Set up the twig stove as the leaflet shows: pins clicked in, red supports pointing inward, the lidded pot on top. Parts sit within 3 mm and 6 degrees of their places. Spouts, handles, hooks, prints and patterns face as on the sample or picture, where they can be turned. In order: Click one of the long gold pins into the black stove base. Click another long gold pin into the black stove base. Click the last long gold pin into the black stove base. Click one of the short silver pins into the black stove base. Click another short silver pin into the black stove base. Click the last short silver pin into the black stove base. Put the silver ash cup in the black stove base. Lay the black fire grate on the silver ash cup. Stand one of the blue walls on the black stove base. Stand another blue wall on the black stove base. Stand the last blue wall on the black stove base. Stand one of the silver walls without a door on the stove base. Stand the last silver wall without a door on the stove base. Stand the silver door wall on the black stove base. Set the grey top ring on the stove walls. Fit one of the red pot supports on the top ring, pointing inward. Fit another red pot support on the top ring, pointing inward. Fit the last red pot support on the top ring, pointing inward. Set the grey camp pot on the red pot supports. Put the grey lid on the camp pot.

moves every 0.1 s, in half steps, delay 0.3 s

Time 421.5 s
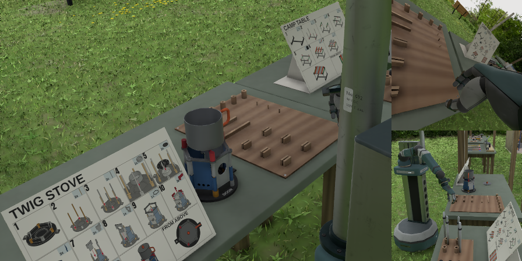C529 R592668551500600500499500600037t515521624i521573625m504573626e597576443

R500500500 B517500528
B522501535
B526501541
R500500500 B530501546
R500500500 B533501552
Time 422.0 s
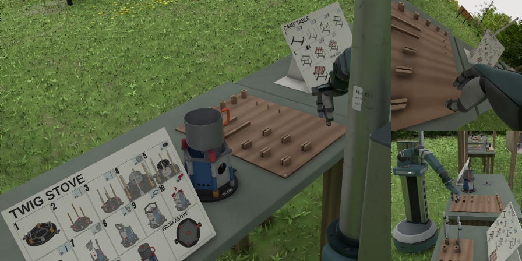C529 R582668554500600500491500600037t515521624i521573625m504573626e596576447

R498500500 B537502559
B540502564
B543503568
R500500500 B545503572
B547503575
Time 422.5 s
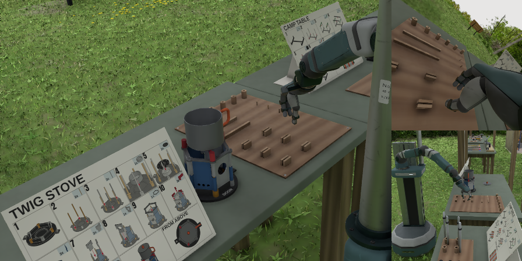C529 R555668561500600500472500596037t515521624i521573625m504573626e591576458

B548504577
B550504581
R498500498 B551504581
B551504581
B551504582
